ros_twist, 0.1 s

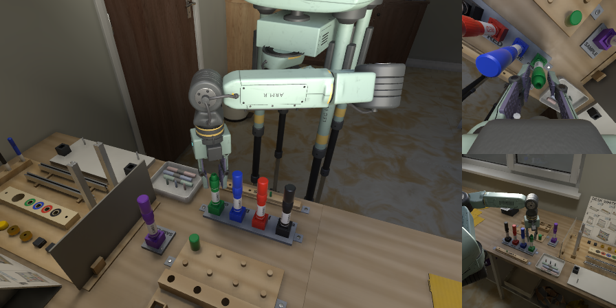R 629 23 869, 0 0 -100, 76 -65 0, 32. Base. Camera 1020 357 1355, -64 -46 -62, -57 82 -2

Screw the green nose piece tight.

twist: {linear: {x: 0.000, y: 0.000, z: 0.000}, angular: {x: -0.01, y: 0.04, z: 2.20}}
gripper: {position: 0.032}
cmd_vel: {linear: {x: 0.000, y: 0.000}, angular: {z: 0.00}}
